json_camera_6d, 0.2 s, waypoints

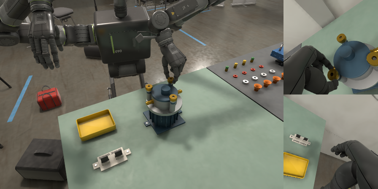R -284 -131 621, 5 76 65, 17 64 -75, 96, tips 15 -12 123, 21 106 124, 4 106 125, -13 107 122, -28 104 102. L 119 -65 745, 5 76 65, -58 -51 64, 13, tips 14 -27 124, 15 -66 125, 7 -45 63, -10 -43 56, -22 -42 51. Base. Camera 1417, -5 -76 -65
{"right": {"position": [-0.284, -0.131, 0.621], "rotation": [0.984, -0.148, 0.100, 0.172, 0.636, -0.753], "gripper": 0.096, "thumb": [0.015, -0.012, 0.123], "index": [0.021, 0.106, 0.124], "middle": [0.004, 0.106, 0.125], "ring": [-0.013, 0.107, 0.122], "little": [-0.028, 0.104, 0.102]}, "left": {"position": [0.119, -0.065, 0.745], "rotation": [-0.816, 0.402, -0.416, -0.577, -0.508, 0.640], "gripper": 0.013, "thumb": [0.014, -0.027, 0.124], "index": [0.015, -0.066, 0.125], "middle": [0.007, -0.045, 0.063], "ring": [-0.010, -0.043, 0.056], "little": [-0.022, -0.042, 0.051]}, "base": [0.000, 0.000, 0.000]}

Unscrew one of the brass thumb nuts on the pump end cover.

{"right": {"position": [-0.284, -0.132, 0.621], "rotation": [0.984, -0.148, 0.100, 0.172, 0.634, -0.754], "gripper": 0.096, "thumb": [0.015, -0.012, 0.123], "index": [0.021, 0.106, 0.124], "middle": [0.004, 0.106, 0.125], "ring": [-0.013, 0.107, 0.122], "little": [-0.028, 0.104, 0.102]}, "left": {"position": [0.118, -0.065, 0.744], "rotation": [-0.808, 0.414, -0.420, -0.587, -0.501, 0.635], "gripper": 0.000, "thumb": [0.018, -0.039, 0.121], "index": [0.017, -0.056, 0.122], "middle": [0.007, -0.045, 0.063], "ring": [-0.010, -0.043, 0.056], "little": [-0.021, -0.041, 0.051]}, "base": [0.000, 0.000, 0.000]}
